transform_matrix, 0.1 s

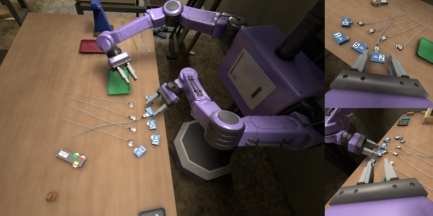R 542 -222 96, -34 86 -38, 93 37 0, 32. L 473 -87 32, 80 21 -57, 26 -97 0, 59. Camera 625 302 705, -25 -48 -84, -95 30 11
right matrix: -0.140 0.931 -0.338 0.542 0.353 0.366 0.861 -0.222 0.925 0.002 -0.380 0.096; gripper: 0.032
left matrix: 0.547 0.258 0.796 0.473 0.150 -0.966 0.210 -0.087 0.823 0.005 -0.567 0.032; gripper: 0.059

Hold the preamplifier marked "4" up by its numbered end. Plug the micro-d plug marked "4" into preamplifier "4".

right matrix: -0.088 0.970 -0.225 0.543 0.401 0.241 0.884 -0.214 0.912 -0.013 -0.410 0.094
left matrix: 0.612 0.284 0.739 0.469 0.192 -0.959 0.209 -0.073 0.768 0.014 -0.641 0.057
